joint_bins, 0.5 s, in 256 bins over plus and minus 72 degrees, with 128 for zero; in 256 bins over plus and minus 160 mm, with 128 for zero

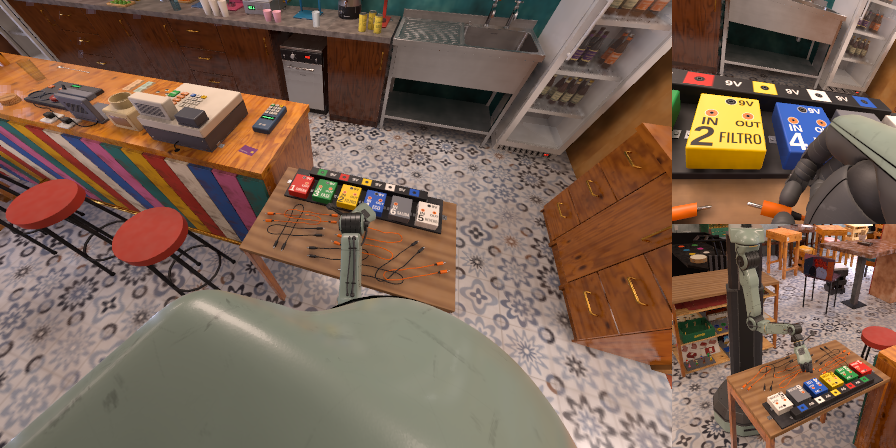R joints -35 5 106 -13 -71 49, 549 307 39, 6 32 -94, 99 -13 1, 0, tips 23 41 128, 25 67 130, 8 53 80, -14 50 71. Torso joints 669. Base. Head 38 57. Camera 85 43 817, 44 34 -83, 61 -79 0

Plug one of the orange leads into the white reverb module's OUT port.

141 144 125 128 115 60 0 128 130 127 129 125 127 128 129 125 128 130 125 128 128 128 128 128 128
